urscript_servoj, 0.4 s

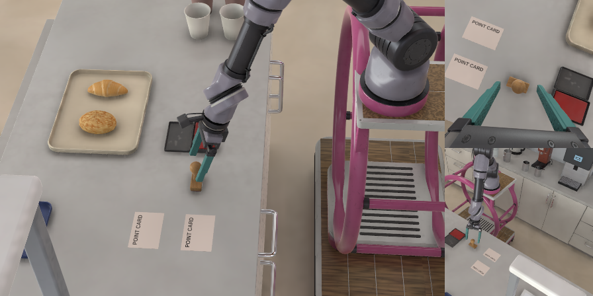R joints 61 36 -4 122 -29 3 -143, 448 -597 72, 9 -32 -94, -96 -28 0, 80. Camera 1691 -384 1484, -68 -8 -73, -8 100 -3
servoj([1.0627, 0.6336, -0.0682, 2.1336, -0.5090, 0.0491, -2.4881])
rq_move(0)

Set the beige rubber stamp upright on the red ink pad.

servoj([1.0430, 0.7008, -0.0986, 2.1050, -0.5016, -0.0021, -2.4616])
